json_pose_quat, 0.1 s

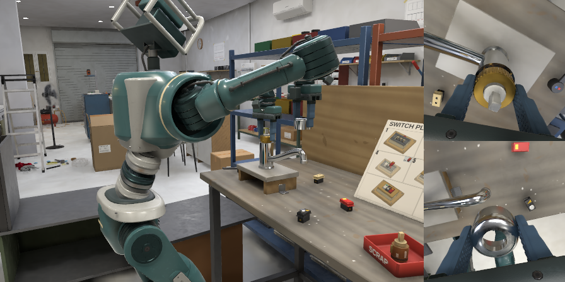R 445 -213 1080, 0 -1 -100, -10 -99 1, 54. L 486 21 996, 0 0 -100, -16 99 0, 49. Base. Camera -336 -986 1232, 49 85 -19, 87 -50 -3
{"right": {"position": [0.445, -0.213, 1.080], "rotation": [0.004, 0.999, -0.051, -0.001], "gripper": 0.054}, "left": {"position": [0.486, 0.021, 0.996], "rotation": [0.001, 0.081, -0.997, -0.002], "gripper": 0.049}, "base": [0.000, 0.000, 0.000]}

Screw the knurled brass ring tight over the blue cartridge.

{"right": {"position": [0.445, -0.212, 1.080], "gripper": 0.044}, "left": {"position": [0.484, 0.022, 0.996], "rotation": [0.001, -0.120, -0.993, 0.002], "gripper": 0.039}}
